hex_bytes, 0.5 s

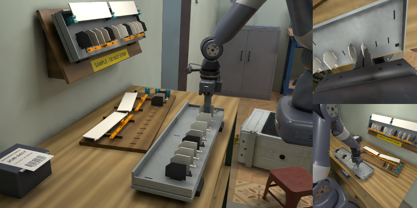R 188 385 992, 1 100 0, 33 -1 94, 1. Base. Camera 467, 1 34 94, 100 -2 0

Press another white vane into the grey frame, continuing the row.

80780081C800800800FEF800800800
